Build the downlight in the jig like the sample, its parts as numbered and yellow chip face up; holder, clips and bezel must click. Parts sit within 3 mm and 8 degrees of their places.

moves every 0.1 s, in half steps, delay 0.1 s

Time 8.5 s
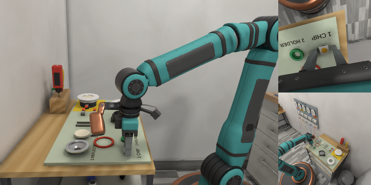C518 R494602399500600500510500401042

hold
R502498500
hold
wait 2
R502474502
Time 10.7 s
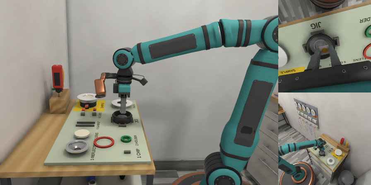C518 R485592461500600500511500401025

hold
hold
hold
R500520498
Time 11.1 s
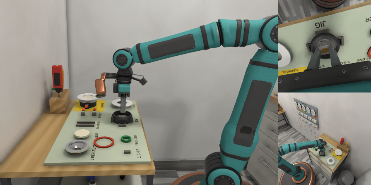C518 R485593463500600500511500401025

R500538498
R500546498
R502538500
R502522500
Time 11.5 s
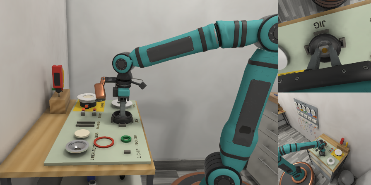C518 R484599462500600500511500401025

hold
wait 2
R500496500
hold
hold
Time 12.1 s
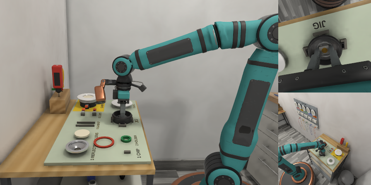C518 R484600462500600500511500401025

R502498500
hold
hold
R502496500
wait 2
R502500500
